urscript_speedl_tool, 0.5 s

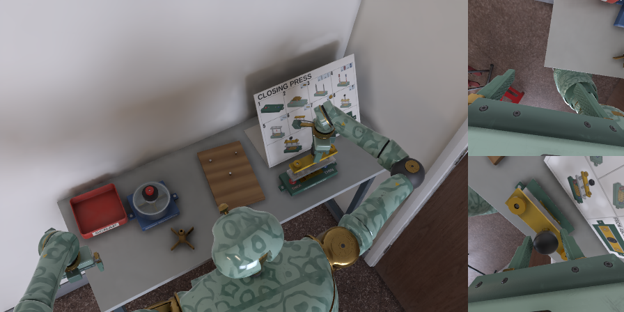R 325 1395 896, 0 100 0, 0 0 100, 51. L -380 1328 436, 0 100 0, 91 0 42, 110. Base. Camera 1559, 3 85 53, 100 -3 0

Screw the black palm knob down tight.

speedl(in_tool([0.000, -0.001, -0.001, 0.00, 0.00, -2.22]), a=5) # right
rq_move(136) # right
speedl(in_tool([0.000, 0.000, 0.000, 0.00, 0.00, 0.00]), a=5) # left
rq_move(0) # left
set_base([0.000, 0.000, 0.000])
